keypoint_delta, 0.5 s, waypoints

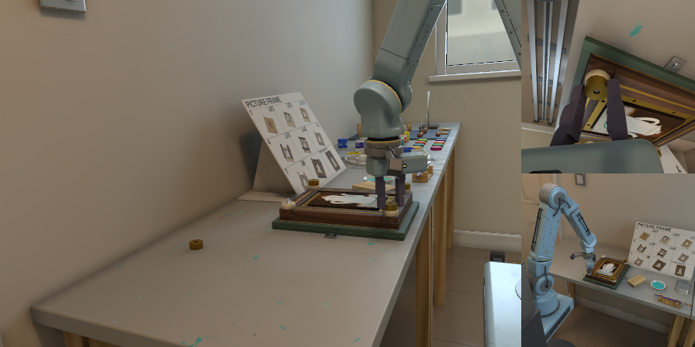R 217 236 794, 0 100 0, -99 0 -15, 25. Base. Camera 304, -1 20 98, 100 7 0

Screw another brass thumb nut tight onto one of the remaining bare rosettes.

R505502513466500476535500525 B500500500
